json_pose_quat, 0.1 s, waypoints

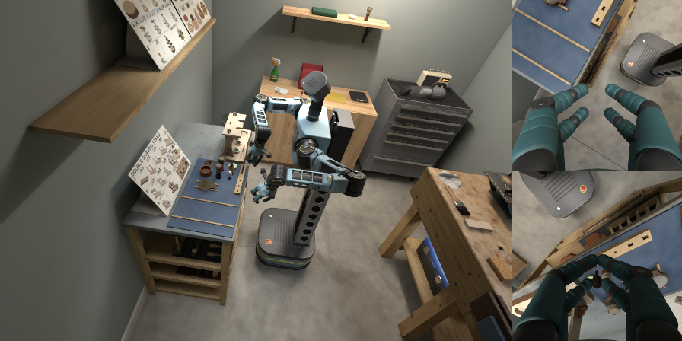R 325 114 165, 12 -7 -99, 52 85 1, 0, tips 19 -5 131, 19 8 131, -19 12 132, -19 -12 132. L 263 420 219, 24 -26 -93, -87 -48 -9, 21, tips 19 18 131, 19 -19 131, -19 -19 131, -19 18 131. Base. Camera 288 1273 1155, 1 -74 -67, -99 -11 11
{"right": {"position": [0.325, 0.114, 0.165], "rotation": [0.068, 0.269, 0.961, -0.015], "gripper": 0.000, "thumb": [0.019, -0.005, 0.131], "index": [0.019, 0.008, 0.131], "middle": [-0.019, 0.012, 0.132], "ring": [-0.019, -0.012, 0.132]}, "left": {"position": [0.263, 0.420, 0.219], "rotation": [0.050, 0.842, -0.508, 0.175], "gripper": 0.021, "thumb": [0.019, 0.018, 0.131], "index": [0.019, -0.019, 0.131], "middle": [-0.019, -0.019, 0.131], "ring": [-0.019, 0.018, 0.131]}, "base": [0.000, 0.000, 0.000]}

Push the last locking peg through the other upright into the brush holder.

{"right": {"position": [0.320, 0.114, 0.171], "rotation": [0.066, 0.265, 0.962, -0.020], "thumb": [0.019, -0.002, 0.130], "index": [0.019, 0.004, 0.129], "middle": [-0.019, 0.005, 0.129], "ring": [-0.019, -0.005, 0.129]}, "left": {"rotation": [0.050, 0.842, -0.508, 0.174], "thumb": [0.019, 0.019, 0.132]}, "base": [0.000, -0.001, 0.000]}
